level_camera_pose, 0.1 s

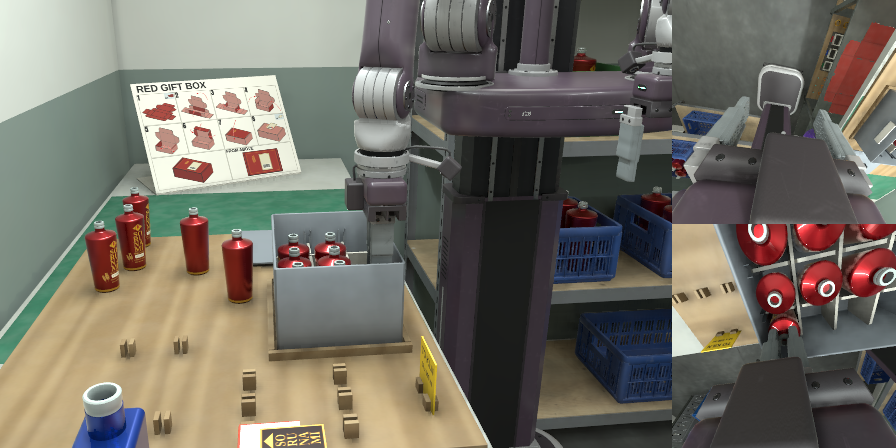R 58 327 785, 0 100 -1, -11 1 99, 15. L 434 206 810, 0 100 0, -99 0 -12, 94. Base. Camera 1277, 0 33 94, 100 0 0
R514582446500600499489501599015 L609551453500600500401500488094 B500500500

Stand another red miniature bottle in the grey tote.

R515582446500600500489500599029
